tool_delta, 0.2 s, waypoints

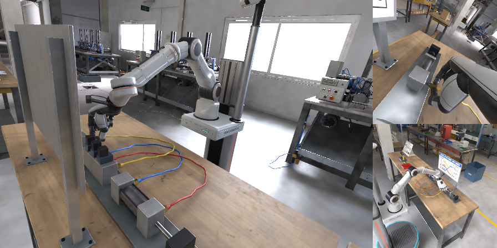R -347 404 779, -12 99 -11, -69 0 73, 1, tips 24 49 155, 26 79 157, 9 64 89, -14 60 80, -31 60 73. Base. Camera 445, 4 35 94, 99 -11 0

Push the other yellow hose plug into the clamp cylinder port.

R505500501500500500499t501509496i501491496m500500500r500500500l501499501 B500500500
